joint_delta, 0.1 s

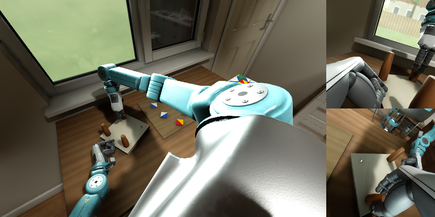R joints 65 29 -45 45 68 -101 -124, 541 -344 863, 19 -23 -96, -62 73 -29, 26, tips 15 27 125, 21 68 125, 5 67 125. L joints 38 -5 -75 57 -60 -22 162, 485 -202 811, 18 -87 -46, -98 -11 -16, 0, tips 21 -44 80, 17 -48 124, 6 -43 74. Torso joints 327. Base. Head -57 47. Camera 102 -67 1383, 37 -58 -73, -84 -54 0

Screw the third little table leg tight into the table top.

R526482449470480464280493t500506498i500497499m500498499 L499494500480493505507500t501499500i497487502m500500500 B500500500
